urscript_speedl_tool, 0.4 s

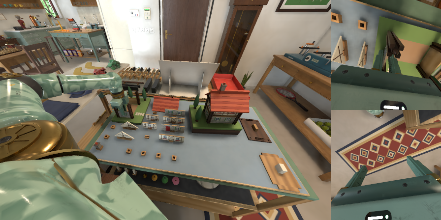R 477 294 -274, 1 100 0, 35 0 94, 110. L -252 461 493, 0 100 0, 14 0 99, 16. Base. Head 39 42. Camera 538, 0 67 74, 100 0 0

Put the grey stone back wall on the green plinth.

speedl(in_tool([0.000, 0.000, 0.000, 0.00, 0.00, 0.00]), a=5) # right
rq_move(0) # right
speedl(in_tool([-0.001, 0.000, -0.013, 0.00, 0.00, 0.00]), a=5) # left
rq_move(218) # left
set_base([0.000, 0.000, 0.000])
set_head([0.00, 0.00])
